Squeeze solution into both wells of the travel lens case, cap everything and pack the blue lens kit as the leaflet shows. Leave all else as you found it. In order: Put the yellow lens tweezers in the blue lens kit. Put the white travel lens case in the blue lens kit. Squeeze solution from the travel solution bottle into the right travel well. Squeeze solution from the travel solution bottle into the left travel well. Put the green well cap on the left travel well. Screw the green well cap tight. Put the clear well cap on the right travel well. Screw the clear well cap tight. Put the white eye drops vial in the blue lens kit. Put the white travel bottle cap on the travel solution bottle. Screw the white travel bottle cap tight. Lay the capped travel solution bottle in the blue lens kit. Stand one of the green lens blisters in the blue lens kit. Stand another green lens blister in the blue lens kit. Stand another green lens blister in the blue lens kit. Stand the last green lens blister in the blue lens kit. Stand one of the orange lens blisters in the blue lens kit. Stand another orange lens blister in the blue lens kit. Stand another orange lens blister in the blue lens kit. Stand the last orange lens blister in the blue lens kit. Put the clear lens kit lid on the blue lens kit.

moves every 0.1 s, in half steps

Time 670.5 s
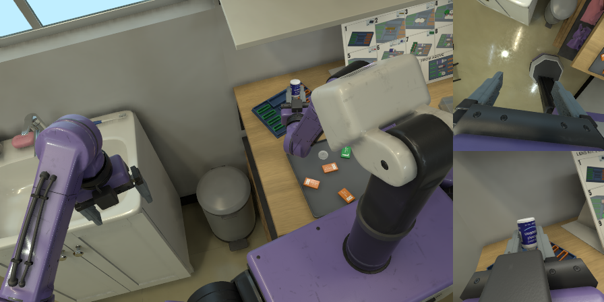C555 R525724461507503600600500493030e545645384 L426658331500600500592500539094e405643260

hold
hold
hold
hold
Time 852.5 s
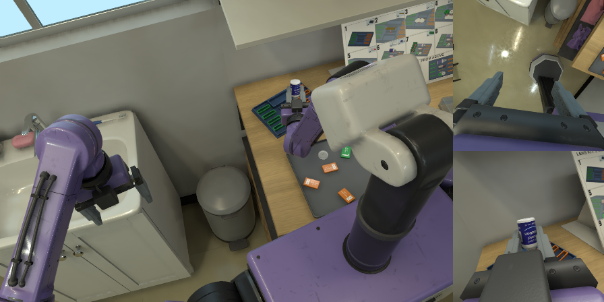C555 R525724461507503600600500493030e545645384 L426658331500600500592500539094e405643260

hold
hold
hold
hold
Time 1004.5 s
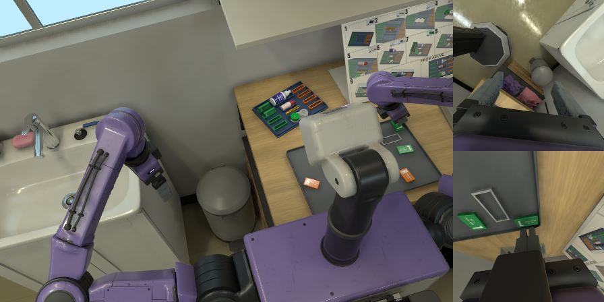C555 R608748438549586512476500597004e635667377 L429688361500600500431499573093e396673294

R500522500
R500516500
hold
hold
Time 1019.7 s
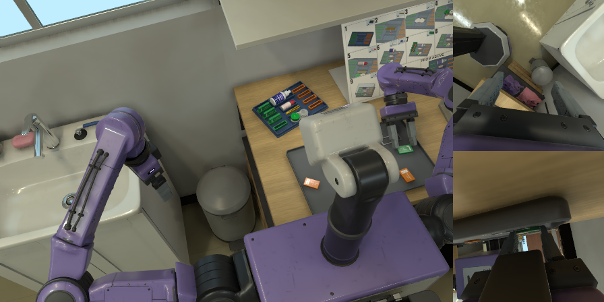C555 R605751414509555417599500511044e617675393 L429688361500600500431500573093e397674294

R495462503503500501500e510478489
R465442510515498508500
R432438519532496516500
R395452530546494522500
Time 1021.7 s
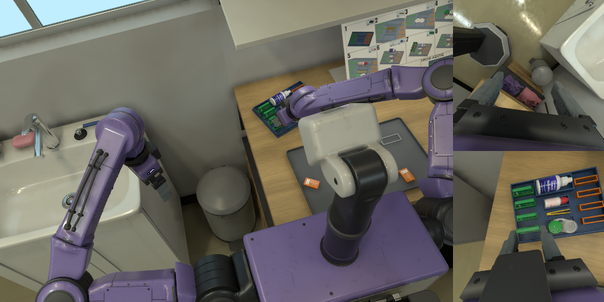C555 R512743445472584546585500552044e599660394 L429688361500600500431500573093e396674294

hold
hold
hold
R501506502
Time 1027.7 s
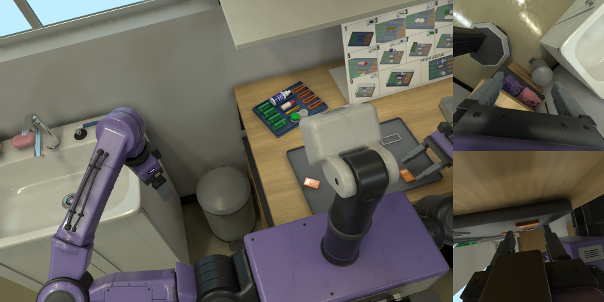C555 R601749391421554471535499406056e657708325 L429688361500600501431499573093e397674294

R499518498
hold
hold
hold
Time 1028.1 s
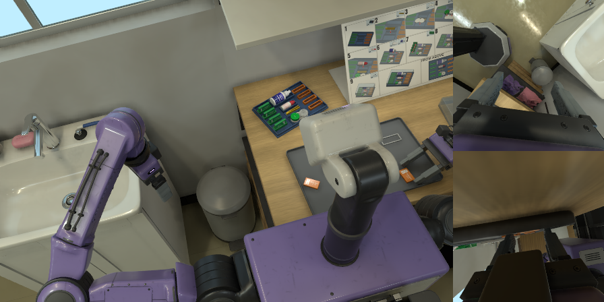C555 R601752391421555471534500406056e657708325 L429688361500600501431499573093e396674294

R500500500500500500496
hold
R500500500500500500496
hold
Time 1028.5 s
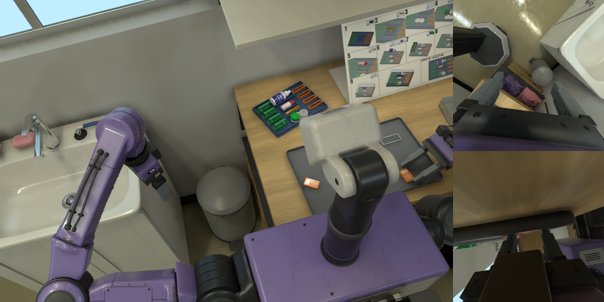C555 R601752391421555471534500406048e657708325 L429688361500600500431499573093e396674294

R500500500500500500496
hold
R500500500500500500496
hold
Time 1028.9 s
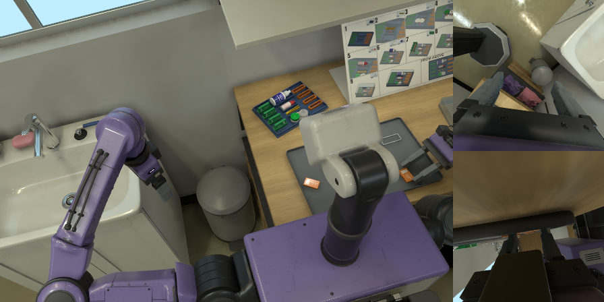C555 R601752391421555471534500406044e657708325 L429688361500600500431500573093e396674294

hold
hold
R498478501
R494456505504498500500
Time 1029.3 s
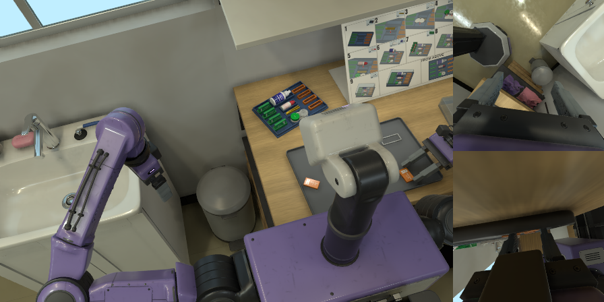C555 R601752391421555471534500406044e657708325 L429688361500600500431499573093e397674294

R466438527523492498500
R436438555542484495500
R410452585561476493500
R403468604571470491500
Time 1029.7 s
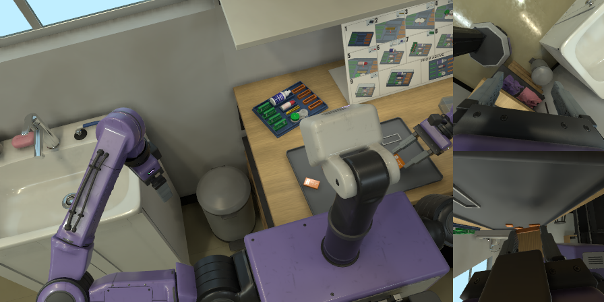C555 R591741399425562477542518411044e658706332 L429688361500600501431499573093e397674294

R402482615576466488500
R407490620578464487500
R408494624576462483500
R412494626575462482500
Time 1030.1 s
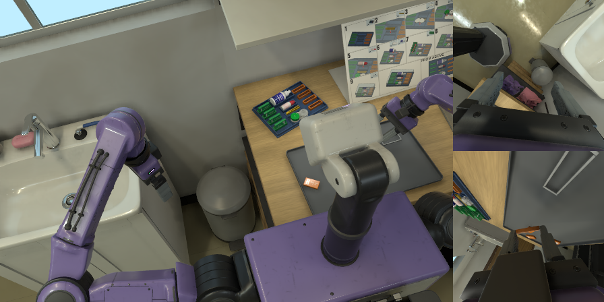C555 R576738417433574490561546435044e655690354 L429688361500600501431499573093e396674294

R412494626574460478500
R412494626572458474500
R410494627570456471500
R408492628569454467500
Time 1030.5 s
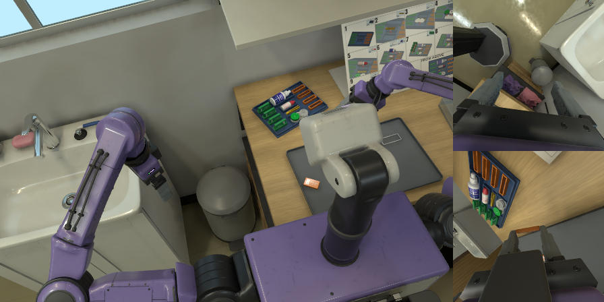C555 R558737443447584511582555483044e641673374 L429688361500600501431499573093e397674294

R410492627565454464500
R410490627564454463500e382472578
R415494629562452459500e377490572
R420502629558454459500e376504561
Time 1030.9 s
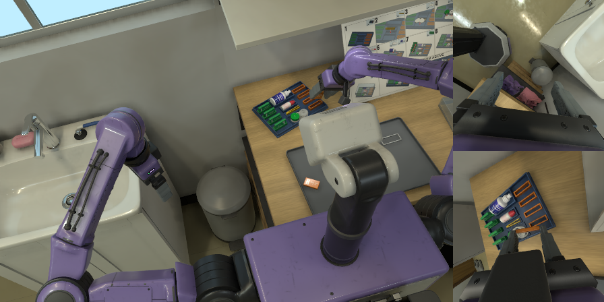C555 R542736466460587530591532526044e619667389 L429688361500600501431499573093e396673294

R435516620550460461500e381518552
R452528603541468465500e398532542
R474536570528478475500e432530526
R489536536e463524515
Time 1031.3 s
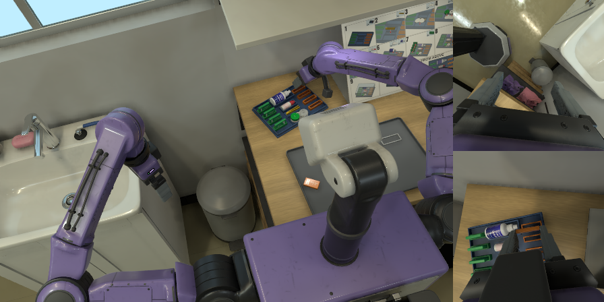C555 R532740484471585544586503551044e601672397 L428688361500600500431499573093e397673294

R498526514e487516506
Re496506502
R501502502502500499500
hold
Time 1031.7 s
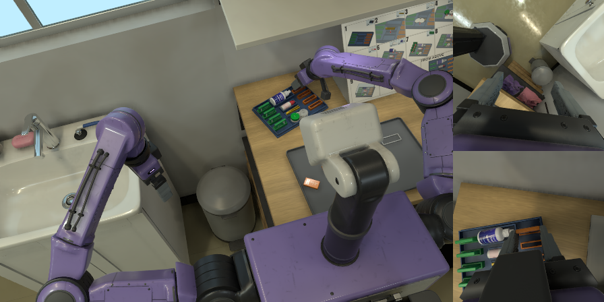C555 R532743486471584546585500552044e599673398 L429688361500600500431499573093e396673294

hold
R502506499
R504510498
R503516496
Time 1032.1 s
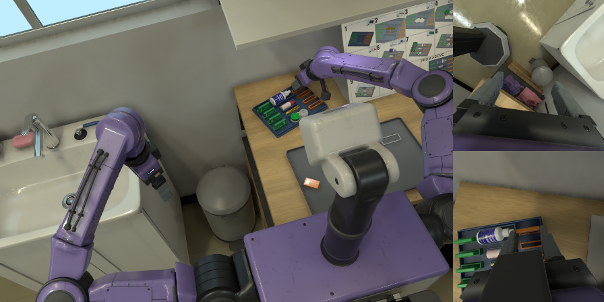C555 R532744486472584547585500552044e599673398 L429688361500600500431500573093e396673294

R502518499
R502522499
R500522500
R500516500
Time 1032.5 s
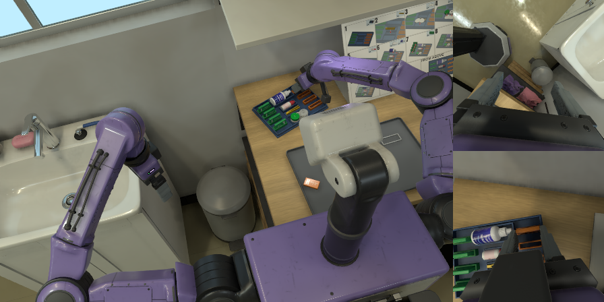C555 R533748486472584547585500552044e599675399 L429688361500600500431500573093e396673294

R500510500
hold
hold
hold
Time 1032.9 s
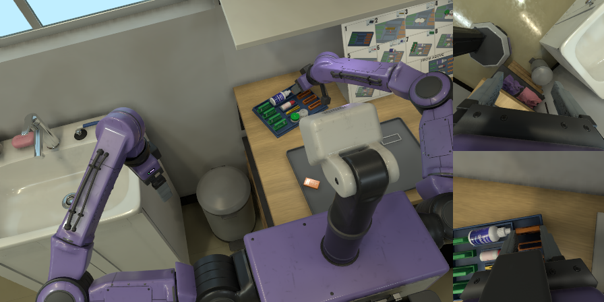C555 R532749486472584547585500552044e598675399 L429688361500600500431499573093e396673294

R500500500500500500515
R500500500500500500505
hold
hold
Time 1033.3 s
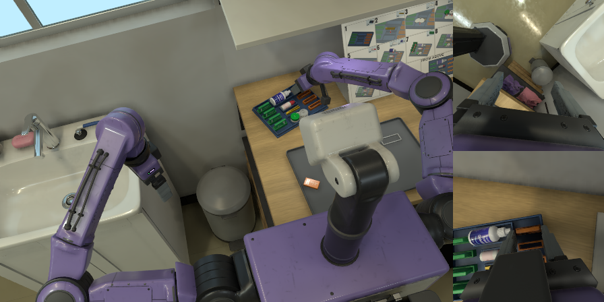C555 R532749486472584547585500552049e598675399 L429688361500600500431500573093e396673294

hold
hold
hold
R499478498
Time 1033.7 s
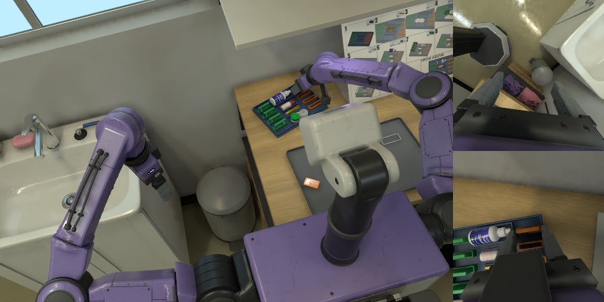C555 R532749486472584547585500552049e598675399 L429688361500600500431500573093e396673294

R501456493496500500500
R499436461480508505500e521470488
R497434419460514510505e532464483
R498450379440524513500e535466481
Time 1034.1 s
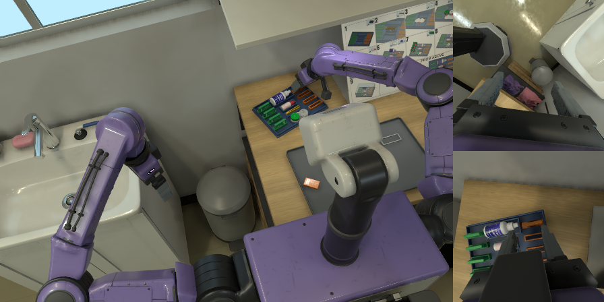C555 R532740480471587539587507548054e602670397 L429688361500600500431500573093e396674294

R496472353425528514500e532476484
R497494340417532511500
R495500336415532507500
R497502335413534504500
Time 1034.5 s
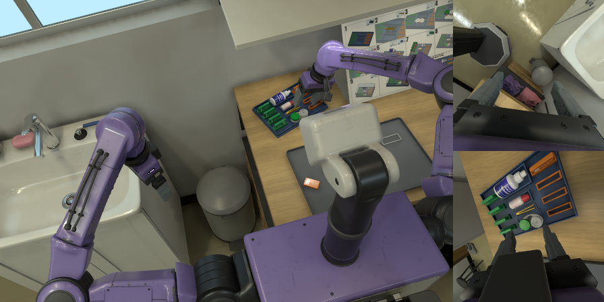C555 R532736456468595507592529526054e607666394 L429688361500600500431500573093e396674294

R497498335413534499500e519498493
R498498334412532493500e518506496
R497496335413530489504e514508498
R498498337413528484500e511510499
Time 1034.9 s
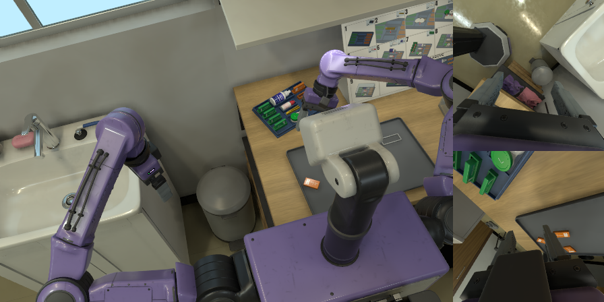C555 R531736423466585460594531485058e611666393 L429688361500600500431500573093e396674294

R497500342414524483500e510516502
R500510356421520482500e505524506
R501522377431516482500e501530511
R501530418454510487500
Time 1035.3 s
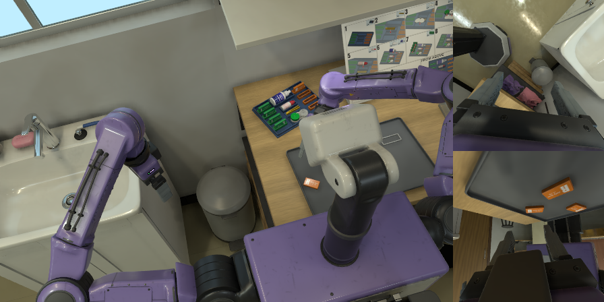C555 R530738397466562429592508462058e612669393 L429688361500600501431500573093e397674294

R501532455474504492503
R501524484
R500512496496500500494
hold
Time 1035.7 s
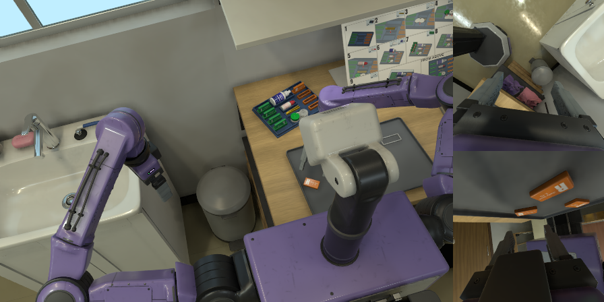C555 R530742392466555423592500460055e611672394 L429688361500600500431500573093e396674294

hold
hold
hold
R501512497502502499500
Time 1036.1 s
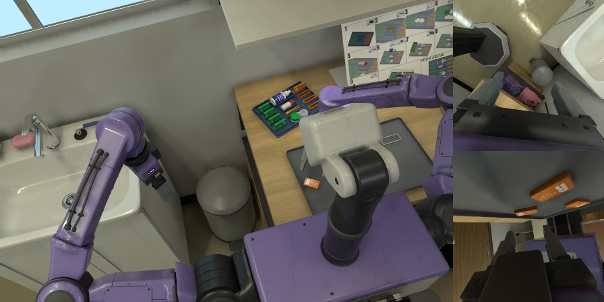C555 R530742392466554423592500460055e611672395 L429688361500600500431500573093e396674294

R501526493
R500538491501502497500
R498544492499502498500
R497538495
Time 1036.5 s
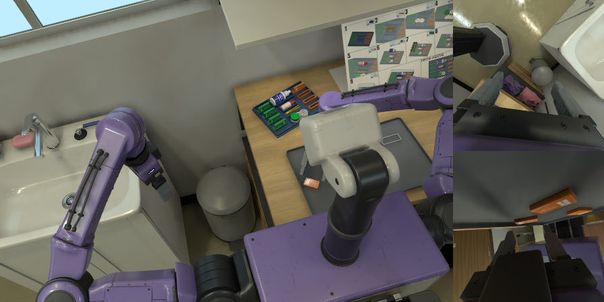C555 R530748390466555424591499459055e611674395 L429688361500600501431499573093e396674294

R498530496
R499516498
hold
hold
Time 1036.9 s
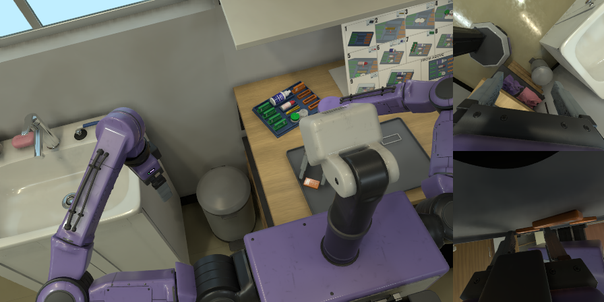C555 R530752390466555424591499459055e610676396 L429688361500600500431499573093e396674294

hold
R500500500500500500496
hold
R500500500500500500496
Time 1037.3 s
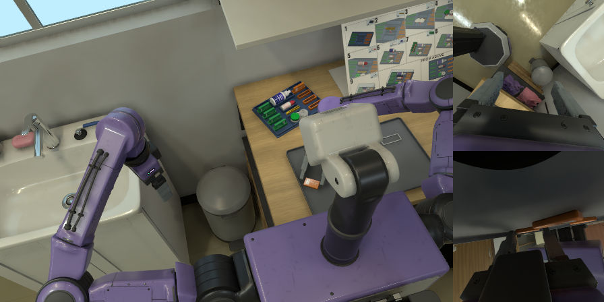C555 R530752390466555424591499459051e610676396 L429688361500600500431500573093e396674294

hold
R500500500500500500496
hold
R502500499500500500496
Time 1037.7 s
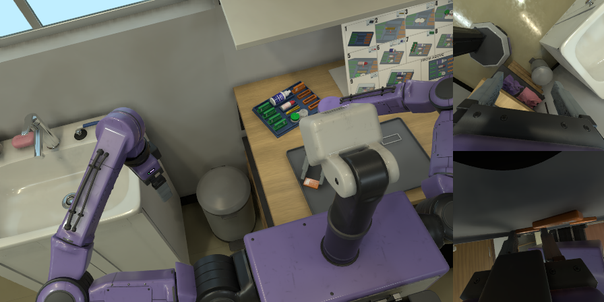C555 R530752390466555424591499459045e610676396 L429688361500600500431500573093e396674294

hold
hold
R500500500
hold
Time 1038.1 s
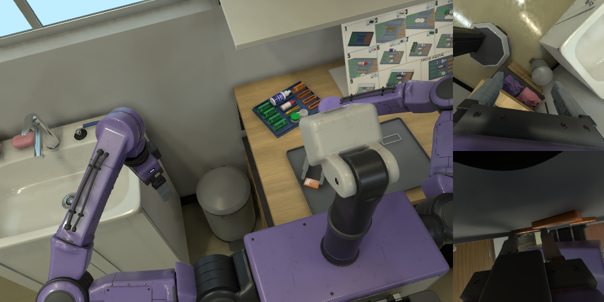C555 R530752390466555424591499459044e610676396 L429688361500600500431499573093e396674294

hold
R500478500
R501456506505500502500
R502438541524494508500e519466484
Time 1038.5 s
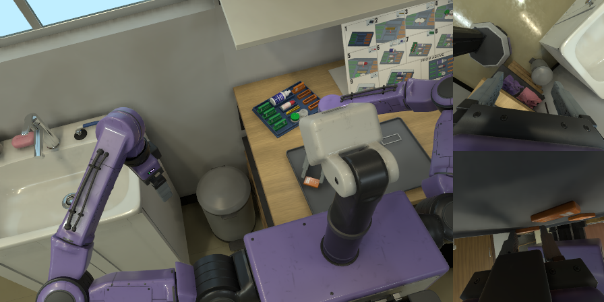C555 R530748390465555424591500458044e611674395 L429688361500600500431500573093e396674294

R505438580546488513500e519458480
R508454618564482518500e512464483
R508472638576478519500e507472488
R511488648581474517500
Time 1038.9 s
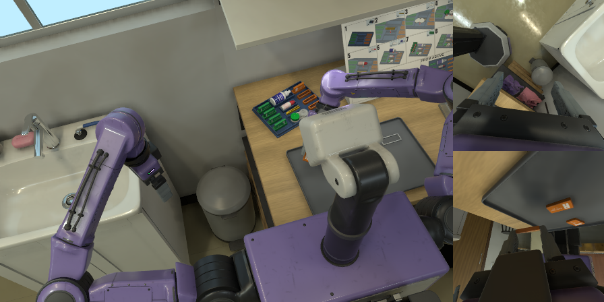C555 R531740408465575444593522471044e613668392 L429688361500600501431499573093e396674294

R511494652585472515500
R512496654587470510500
R510494655587468505500e497496499
R510492655587468501500
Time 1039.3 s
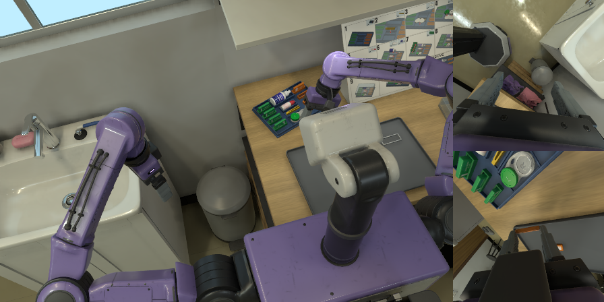C555 R533738436466592482594535505044e612665392 L429688361500600501431499573093e396674294

R510492655585466497500
R512492656585466493500
R513496651583466489500e486508509
R509512635575472486500e484518512
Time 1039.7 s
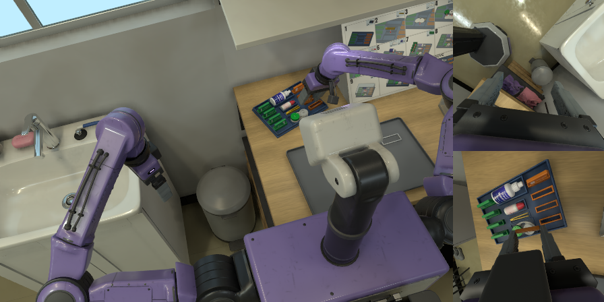C555 R536737463469592523590520539044e610666393 L429688361500600501431499573093e396674294

R507528612564476485500
R506538573541486489500
R504538536522492494500
R501526511
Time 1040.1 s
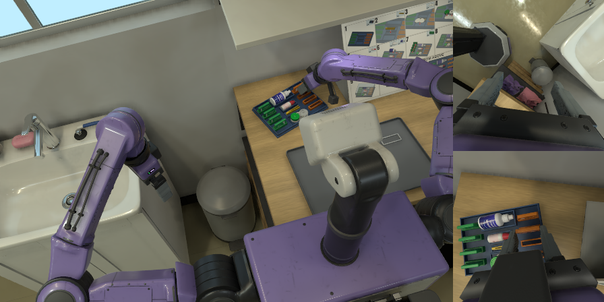C555 R537742478472585545586501552044e607670395 L429688361500600500431500573093e396674294

R500514500
hold
hold
hold
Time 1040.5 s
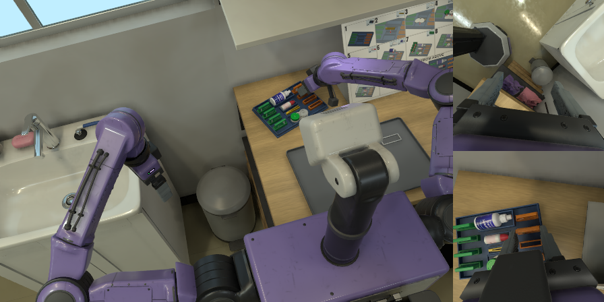C555 R537744479472584546585500552044e607670396 L429688361500600500431499573093e396674294

R499506498501502502500
R498510496
R498516496
R499518498
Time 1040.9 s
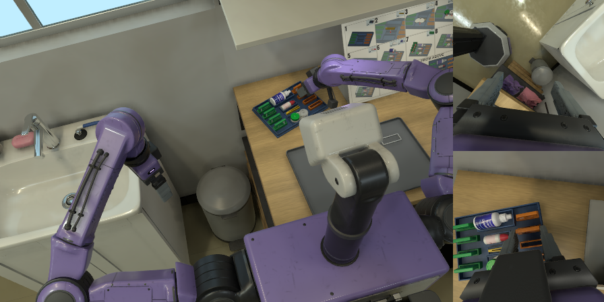C555 R536746478472584547586500552044e606670396 L429688361500600500431500573093e396674294

R500522500
R500520500
R500516500
R502512499
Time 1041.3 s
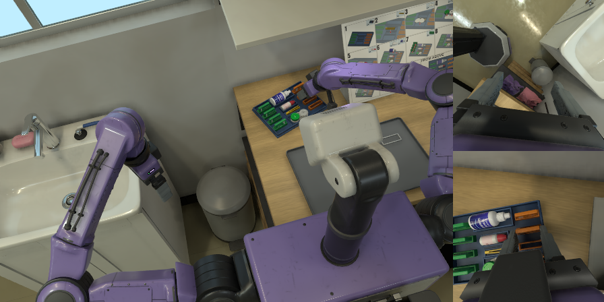C555 R536749478471583547586500552044e606671396 L429688361500600500431499573093e396674294

hold
hold
hold
R500500500500500500515
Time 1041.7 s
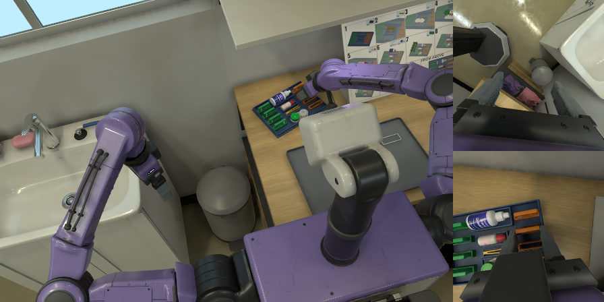C555 R537750478472584547586500552044e606672396 L429688361500600500431500573093e396674294

R499500498500500500505
hold
hold
hold
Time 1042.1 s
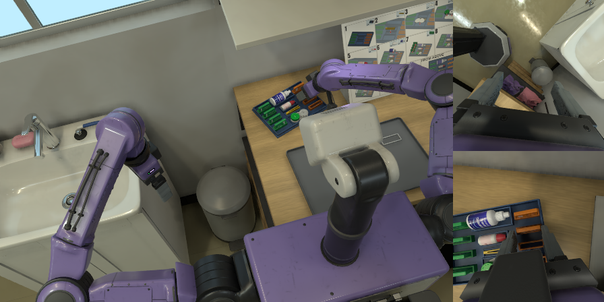C555 R536750478472584547586500552049e606672396 L429688361500600500431499573093e396674294

hold
hold
hold
R500480500
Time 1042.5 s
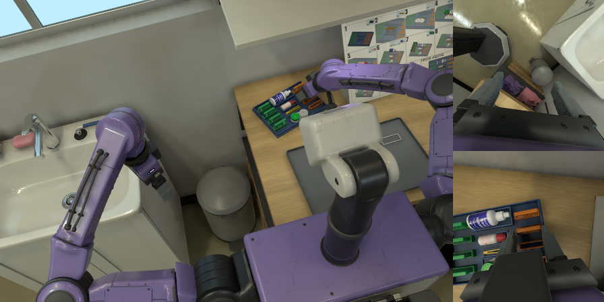C555 R536750478472584547586500552049e606672396 L429688361500600500431500573093e396674294

R502458495496500500504
R504436471482502495500e513478489
R508432438464504490500
R511450406444508485500
